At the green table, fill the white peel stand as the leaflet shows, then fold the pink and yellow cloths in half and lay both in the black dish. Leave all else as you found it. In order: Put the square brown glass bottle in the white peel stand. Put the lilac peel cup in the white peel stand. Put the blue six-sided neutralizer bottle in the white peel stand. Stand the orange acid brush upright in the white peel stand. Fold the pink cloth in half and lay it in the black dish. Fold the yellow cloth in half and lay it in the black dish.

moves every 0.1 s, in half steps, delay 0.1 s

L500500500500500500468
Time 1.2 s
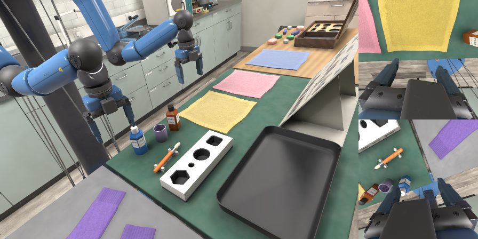C534 R439593375500600500420500440094e366552402 L498599467500600500420500440094e423565480

L492498487498494499500
L480494467498486496500
L468492446496478495500
L460492430495472494500
L455492423495468494500
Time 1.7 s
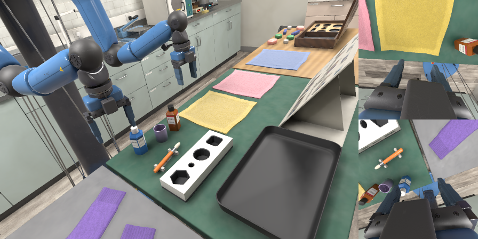C534 R439593375500600500420500440094e366552402 L493598458503600498428501430062e420565480

L455492421495468494500
L456494422493468492500
L456496422493468492500
L457500420493468492500
L459506421494468495500
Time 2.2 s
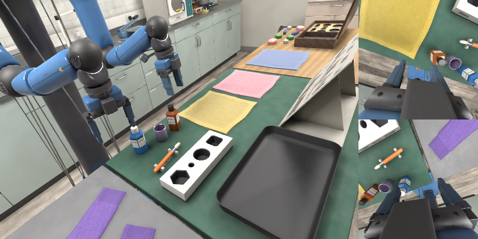C534 R439593375500600500420500440094e366552402 L480596434513599496456502410062e411566479

L467514435494472495500
L479522454495478496500
L490518477497486498500
L497508490
L498502499
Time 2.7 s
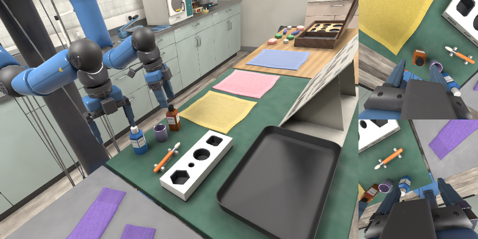C534 R439593375500600500420500440094e366552402 L475600423517598495472500404062e410566479

hold
hold
hold
L504524498
L508548496500502500500
L509560494
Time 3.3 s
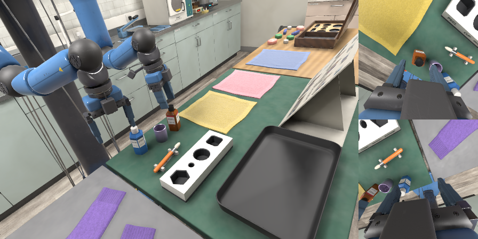C534 R439593375500600500420500440094e366552402 L475604423516599495472500404062e410566479

L509560494
L508552496
L507540498
L503522500
hold
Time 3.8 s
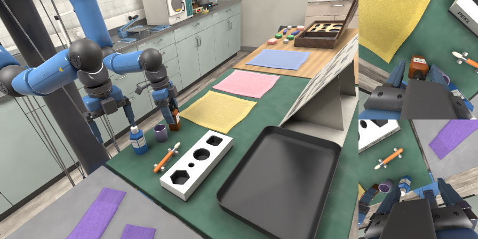C534 R439593375500600500420500440094e366552402 L477618421516599495471500404062e410566479

hold
hold
hold
L500500500500502500460
L500500500500502500460
L500498500500500500460
